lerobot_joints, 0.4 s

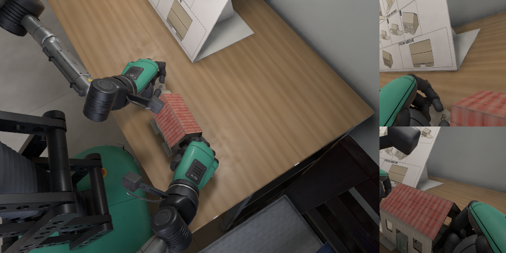R joints 4 40 -31 104 89 -30 -25, 403 -54 12, -4 64 -77, 82 46 34, 0, tips 21 44 81, 19 41 121, 6 43 74, -10 40 66, -22 39 60. L joints 20 24 -63 110 -26 -111 113, 386 113 1, 28 9 -96, -52 -82 -23, 7, tips 19 -33 104, 18 -64 108, 6 -45 63, -10 -43 56, -22 -42 50. Torso joints 298. Base. Camera 361 -306 659, 9 41 -91, 96 -28 -3
{"right_j1.pos": 4.4, "right_j2.pos": 40.2, "right_j3.pos": -31.3, "right_j4.pos": 104.0, "right_j5.pos": 88.7, "right_j6.pos": -30.2, "right_j7.pos": -25.3, "right_grip.pos": 0, "right_thumb_x.pos": 20.9, "right_thumb_y.pos": 43.9, "right_thumb_z.pos": 80.5, "right_index_x.pos": 18.5, "right_index_y.pos": 41.0, "right_index_z.pos": 120.9, "right_middle_x.pos": 6.0, "right_middle_y.pos": 43.1, "right_middle_z.pos": 74.4, "right_ring_x.pos": -9.9, "right_ring_y.pos": 40.3, "right_ring_z.pos": 66.4, "right_little_x.pos": -22.3, "right_little_y.pos": 38.6, "right_little_z.pos": 60.0, "left_j1.pos": 20.0, "left_j2.pos": 23.5, "left_j3.pos": -63.3, "left_j4.pos": 110.2, "left_j5.pos": -25.6, "left_j6.pos": -110.6, "left_j7.pos": 113.2, "left_grip.pos": 7, "left_thumb_x.pos": 18.6, "left_thumb_y.pos": -32.6, "left_thumb_z.pos": 104.5, "left_index_x.pos": 17.8, "left_index_y.pos": -63.7, "left_index_z.pos": 107.9, "left_middle_x.pos": 6.1, "left_middle_y.pos": -45.3, "left_middle_z.pos": 62.7, "left_ring_x.pos": -9.7, "left_ring_y.pos": -43.0, "left_ring_z.pos": 55.8, "left_little_x.pos": -21.9, "left_little_y.pos": -41.9, "left_little_z.pos": 50.5, "t1.pos": 297.7, "forward.pos": 0.0, "left.pos": 0.0, "turn_left.pos": 0.0}

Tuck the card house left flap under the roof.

{"right_j1.pos": 4.8, "right_j2.pos": 39.7, "right_j3.pos": -31.7, "right_j4.pos": 102.7, "right_j5.pos": 88.7, "right_j6.pos": -30.5, "right_j7.pos": -26.1, "right_grip.pos": 0, "right_thumb_x.pos": 20.9, "right_thumb_y.pos": 44.0, "right_thumb_z.pos": 80.6, "right_index_x.pos": 18.5, "right_index_y.pos": 40.2, "right_index_z.pos": 121.0, "right_middle_x.pos": 6.0, "right_middle_y.pos": 43.2, "right_middle_z.pos": 74.3, "right_ring_x.pos": -10.2, "right_ring_y.pos": 39.8, "right_ring_z.pos": 66.7, "right_little_x.pos": -22.3, "right_little_y.pos": 38.6, "right_little_z.pos": 60.0, "left_j1.pos": 19.5, "left_j2.pos": 20.6, "left_j3.pos": -66.4, "left_j4.pos": 104.5, "left_j5.pos": -35.2, "left_j6.pos": -111.9, "left_j7.pos": 112.5, "left_grip.pos": 2, "left_thumb_x.pos": 17.6, "left_thumb_y.pos": -35.3, "left_thumb_z.pos": 105.2, "left_index_x.pos": 18.8, "left_index_y.pos": -58.9, "left_index_z.pos": 105.6, "left_middle_x.pos": 6.1, "left_middle_y.pos": -44.3, "left_middle_z.pos": 63.7, "left_ring_x.pos": -10.7, "left_ring_y.pos": -43.0, "left_ring_z.pos": 56.7, "left_little_x.pos": -21.0, "left_little_y.pos": -40.9, "left_little_z.pos": 51.5, "t1.pos": 297.0, "forward.pos": -0.1, "left.pos": -0.1, "turn_left.pos": 0.0}
